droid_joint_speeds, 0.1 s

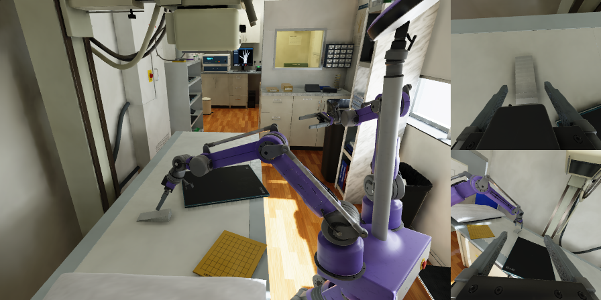R joints 39 0 109 89 109 67, 369 -207 389, 34 94 -7, 91 -31 25, 80. L joints 24 42 106 -11 56 30, 622 522 89, 33 38 -87, 75 -66 0, 80. Torso joints 285. Camera -346 917 775, 71 -58 -39, -63 -77 -1

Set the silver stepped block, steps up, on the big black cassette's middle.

[0.00, 0.00, 0.00, 0.00, 0.00, 0.00, 0.00, 0.02, 0.27, 0.23, 0.01, 0.00, -0.02, 0.00, 0.000]
